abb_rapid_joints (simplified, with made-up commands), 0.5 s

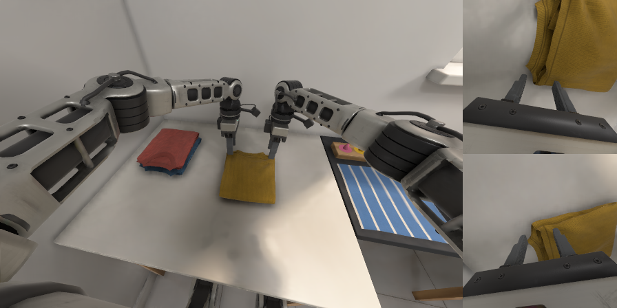R joints 80 6 -82 44 -94 93 -52, 552 -62 46, -15 6 -99, -99 0 15, 52. L joints 89 10 -104 49 107 -83 -53, 552 86 44, -15 -5 -99, -99 -1 15, 52. Torso joints 301. Base. Camera 120 14 437, 70 12 -70, 17 -99 0
T_ROB_R: MoveAbsJ [80.3,6.0,-82.0,44.0,-93.8,92.9,-52.0], v10, fine, tool0;
T_ROB_R: g_MoveTo 52.0;
T_ROB_L: MoveAbsJ [89.0,10.0,-104.3,48.5,106.6,-83.4,-52.9], v10, fine, tool0;
T_ROB_L: g_MoveTo 52.2;
Set_torso [300.9];
Set_base [0.0,0.0,0.0];

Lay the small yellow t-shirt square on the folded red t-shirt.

T_ROB_R: MoveAbsJ [80.0,6.3,-82.1,44.5,-93.8,93.0,-51.8], v10, fine, tool0;
T_ROB_L: MoveAbsJ [88.6,10.0,-104.2,48.1,106.6,-84.0,-53.2], v10, fine, tool0;
Set_base [-0.1,0.0,0.0];
